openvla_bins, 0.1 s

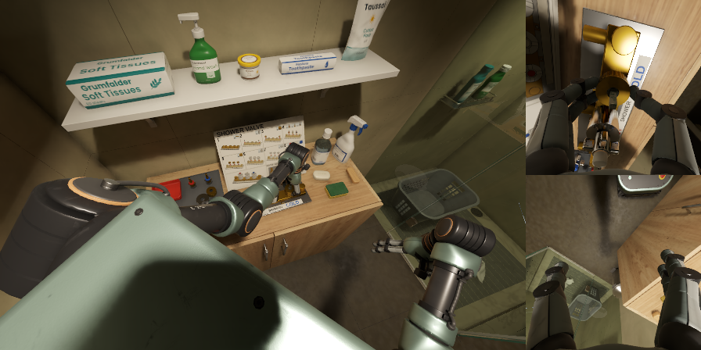R 435 268 605, 0 59 81, -85 -43 31, 126, tips 0 -75 146, 12 74 147, -12 74 147. L 125 62 878, 0 59 81, 45 72 -53, 39, tips 0 29 145, 12 -27 146, -12 -27 146. Base. Head 32 54. Camera 1661, 0 -59 -81

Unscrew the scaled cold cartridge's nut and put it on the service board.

128 128 128 128 128 128 255 128 128 128 128 128 128 128 128 128 128 128 128 128 102 92 48 128 135 130 128 123 130 128 122 130 128 128 128 128 128
